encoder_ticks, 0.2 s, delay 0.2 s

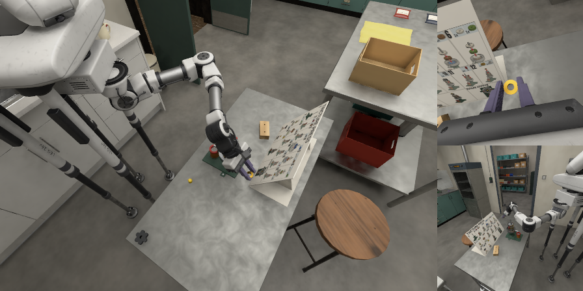R joints -28 92 89 116 120 69 -61, 738 -298 202, 52 -34 -79, -55 -83 0, 27. Torso joints 682. Base. Camera 646 -635 928, -3 54 -84, 100 -2 -5
1733,3100,3062,3364,3414,2832,1357,27,682,0,0,2048

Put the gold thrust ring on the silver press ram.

1542,3117,2962,3457,3194,2763,1673,18,682,0,0,2048
